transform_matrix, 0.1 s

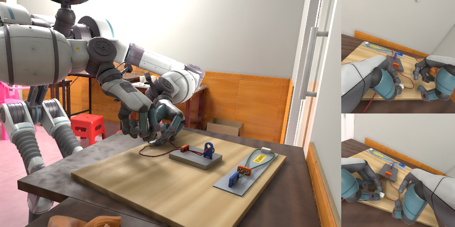R 737 -97 828, 7 8 -99, 100 -1 7, 11, tips 24 36 133, 26 80 136, 9 54 93. L 729 -23 812, 17 -82 -55, -98 -21 0, 0, tips 20 -45 152, 24 -73 154, 9 -56 78. Base. Camera 1256 -577 1078, -63 74 -24, 75 66 6
right matrix: 0.000 0.997 0.073 0.737 0.997 -0.006 0.077 -0.097 0.077 0.073 -0.994 0.828; gripper: 0.011; thumb: 0.024 0.036 0.133; index: 0.026 0.080 0.136; middle: 0.009 0.054 0.093
left matrix: 0.119 -0.978 0.173 0.729 -0.540 -0.209 -0.815 -0.023 0.833 0.004 -0.553 0.812; gripper: 0.000; thumb: 0.020 -0.045 0.152; index: 0.024 -0.073 0.154; middle: 0.009 -0.056 0.078
base: 0.000 0.000 0.000

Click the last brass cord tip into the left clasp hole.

right matrix: -0.059 0.998 0.011 0.741 0.956 0.053 0.290 -0.119 0.289 0.027 -0.957 0.846
left matrix: 0.119 -0.978 0.173 0.729 -0.542 -0.210 -0.814 -0.024 0.832 0.003 -0.555 0.810; thumb: 0.028 -0.080 0.135; index: 0.032 -0.036 0.135
